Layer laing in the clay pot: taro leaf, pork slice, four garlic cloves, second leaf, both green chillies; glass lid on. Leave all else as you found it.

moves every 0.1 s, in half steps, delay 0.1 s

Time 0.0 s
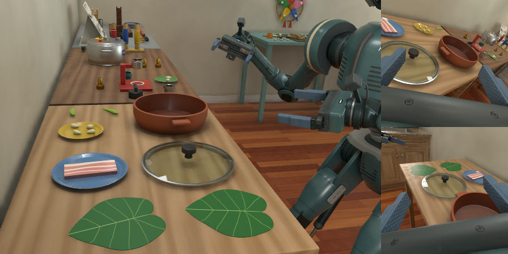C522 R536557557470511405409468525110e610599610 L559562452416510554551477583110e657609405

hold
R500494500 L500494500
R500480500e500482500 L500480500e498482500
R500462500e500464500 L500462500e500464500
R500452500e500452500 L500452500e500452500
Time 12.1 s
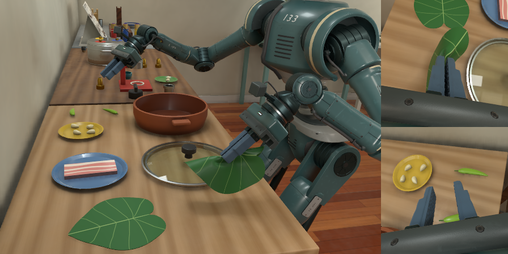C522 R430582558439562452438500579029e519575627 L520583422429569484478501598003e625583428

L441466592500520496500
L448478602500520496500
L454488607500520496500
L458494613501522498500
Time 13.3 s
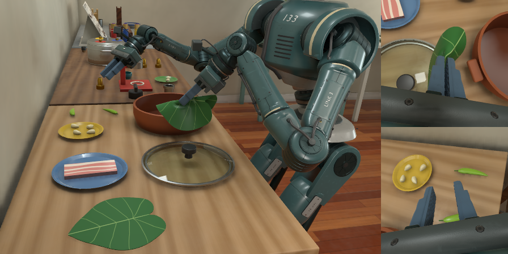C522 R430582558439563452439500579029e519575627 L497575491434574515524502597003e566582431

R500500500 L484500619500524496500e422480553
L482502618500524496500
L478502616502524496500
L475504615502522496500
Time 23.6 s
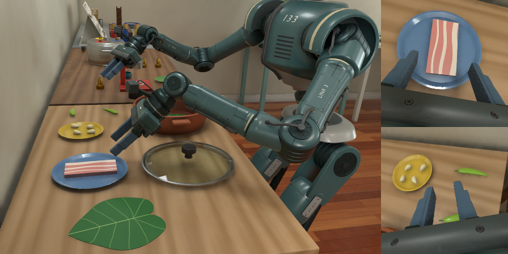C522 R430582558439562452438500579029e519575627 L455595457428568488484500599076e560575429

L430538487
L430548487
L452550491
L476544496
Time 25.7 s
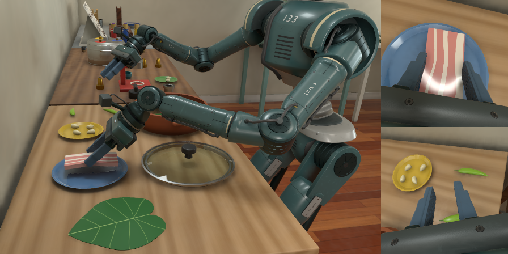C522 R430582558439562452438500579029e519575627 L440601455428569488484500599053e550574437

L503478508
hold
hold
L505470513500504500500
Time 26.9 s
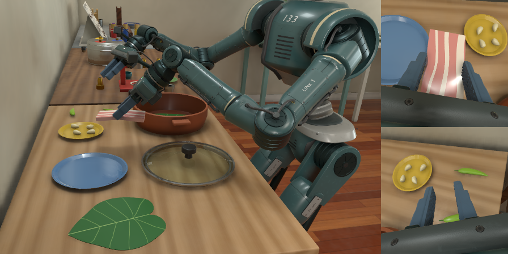C522 R430582558439562452438500579029e519575627 L455583486429571504507501600053e548572438

L556500611500530496500
L556500611500530496500
L557502610500528496500
L559502610500528496500
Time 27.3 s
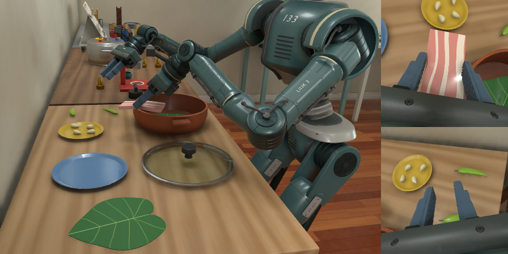C522 R430582558439562452438500579029e519575627 L467583509434573518527501596053e545574443

L557506610500526496500
L554522606502526496500
L552540599502524496500
L544568578500522496500
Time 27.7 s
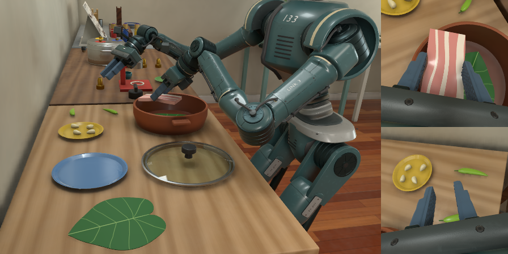C522 R430582558439562452438500579029e519575627 L479585531440574530545501589053e541577453

L532584554499518497500
L517582528501512498500
L508566512
L502548501
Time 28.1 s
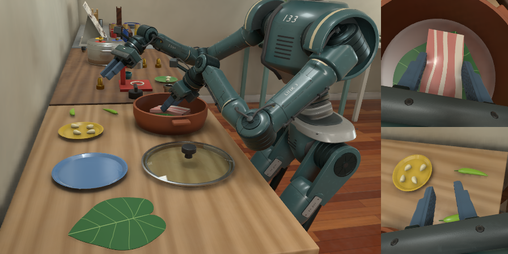C522 R430582558439562452438500579029e519575627 L486600544446576537556500583053e545583458

L501532498
L501516498
L500506500500500500520
hold
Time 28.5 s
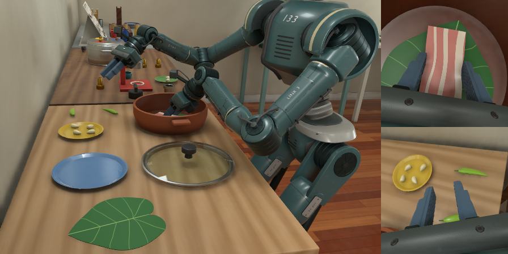C522 R430582558439562452438500579029e519575627 L486608544446576537557500582053e547586457

hold
hold
hold
hold
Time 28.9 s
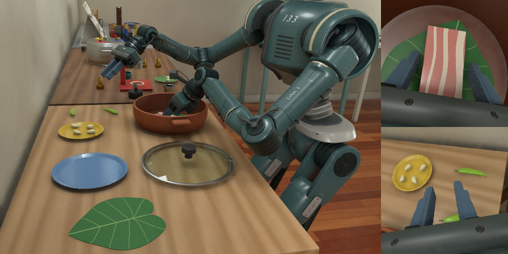C522 R430582558439562452438500579029e519575627 L486608544446576537557500582073e547586457

R503510482500498500500
R507522462499496502500
R510536439499492502500
R511542427499488502500
R512544418497488501500
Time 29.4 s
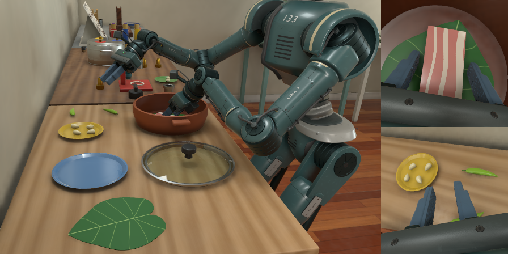C522 R432586551440562450436500577029e518578623 L486608544446576537557500582073e547586457

R514544419497488501500
R513540430499490502500
R509530445499492502500
R506518470
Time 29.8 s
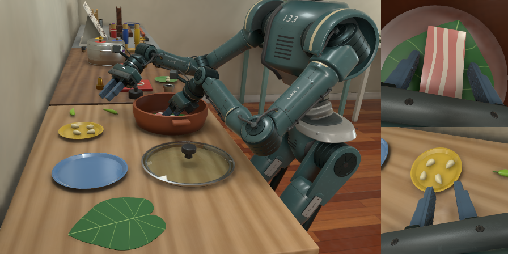C522 R434595535444561444430500571029e518582614 L486608544446576537557500582073e547585457

R502506490
hold
hold
R482510482 L501468498
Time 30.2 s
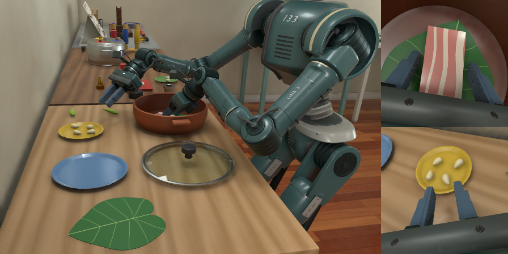C522 R435598531444560443429500570029e518583612 L486608544446576537557500582073e547585457

R464524462 L499436493500498500500
R451542445 L496414472501492503500
R450552447 L494414446501486503495
R464554462 L494434413500484504500
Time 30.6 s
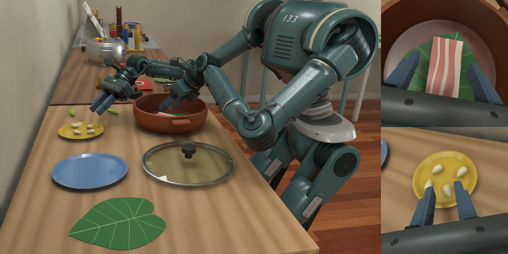C522 R427604523445560443428500570029e514582604 L486595540444575536554500584072e544582456

R482546480 L494462394500484504495
R493534495 L494486381500482504500
R498522499499500502495 L495496379500480504495
R498512499 L495500379500478504500
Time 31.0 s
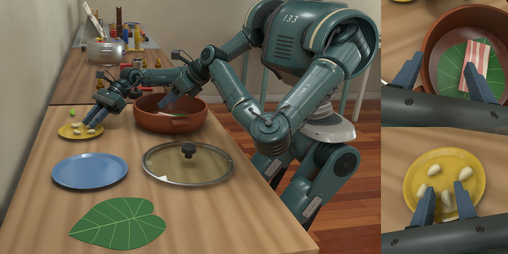C522 R424612519444560443428500570028e513582596 L485588518438573529543501590059e549579443

R500506500500500500495 L493500379500478504495
L493500379500476504500
R499502502500500500495 L493500379500476504495
R500502500 L493500379500476504500
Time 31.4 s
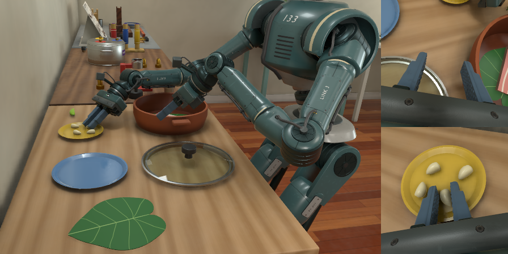C522 R424613519444560443428500570016e513582596 L483587493432571518527501596049e562576428

R500502500501500498495 L494500377500476506495
L495500379500476506500
R500502500500500500495 L496500377500476506500
L494498377500476504500
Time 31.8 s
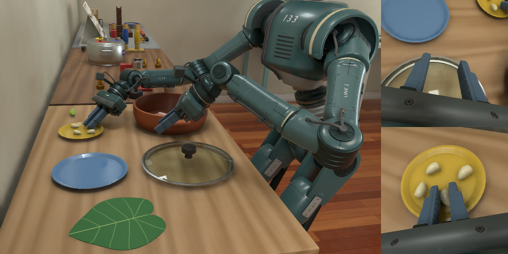C522 R424613519444560443428500570015e513582596 L482587468427568507511502599042e576571417

R500498500 L494498377500476504500
R502478501 L495498379500476504500e549460470
R506452502 L496500377500478506500
R517424507 L496498377500480506500
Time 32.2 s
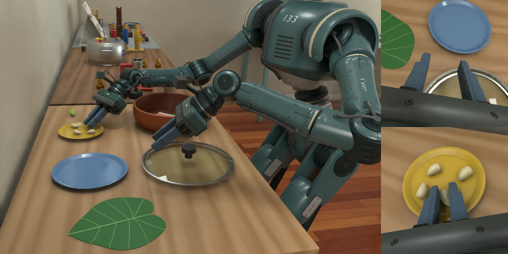C522 R424611519444560443428500570015e513582597 L481587442424565494493501600042e588564411

R525420508 L498500378500480504500
R519446506 L497502380500482504500
R507480503 L497512386500484504500
L498532410501486503500
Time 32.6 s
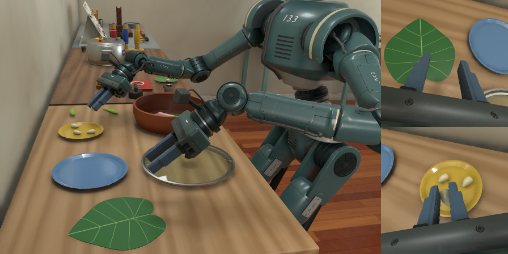C522 R428598520444560443428500570015e512580601 L480588417423562485480500598042e595558407

L499548439499488502500
L501538472
L501518492
hold
